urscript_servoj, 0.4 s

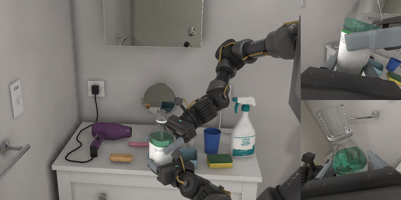R joints 60 55 -110 119 25 -23 -121, 524 -174 230, 71 62 -34, 66 -75 0, 95. L joints 32 4 -83 76 21 -3 35, 516 -187 167, 57 -82 -4, -82 -57 0, 67. Torso joints 920. Camera 412 950 800, 11 -93 -35, -99 -12 0
servoj([1.0532, 0.9674, -1.9277, 2.0750, 0.4440, -0.3953, -2.1066]) # right
rq_move(35) # right
servoj([0.5647, 0.0742, -1.4505, 1.3276, 0.3710, -0.0534, 0.6131]) # left
rq_move(99) # left
set_torso([0.920])

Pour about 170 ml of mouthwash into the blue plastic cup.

servoj([1.0507, 0.9672, -1.9275, 2.0757, 0.4481, -0.3976, -2.1174]) # right
rq_move(49) # right
servoj([0.5642, 0.0754, -1.4507, 1.3312, 0.3729, -0.0532, 0.6117]) # left
rq_move(105) # left
